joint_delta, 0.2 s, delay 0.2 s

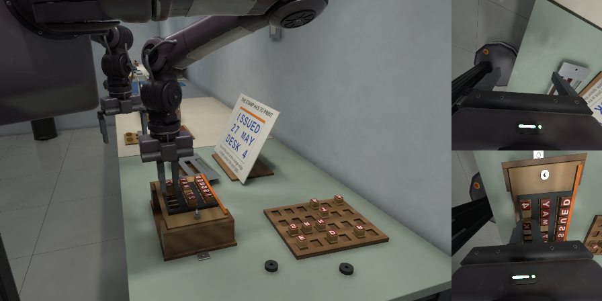R joints 92 22 -117 129 -68 -15 127, 270 -71 861, 0 0 -100, 92 -40 0, 17. L joints 94 69 -112 131 -75 -11 53, 330 257 891, 0 0 -100, 99 -13 0, 110. Torso joints 749. Base. Camera -87 -661 1203, 63 69 -36, 74 -67 -1

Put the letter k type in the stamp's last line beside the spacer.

R500504499500501500496483 B500500500
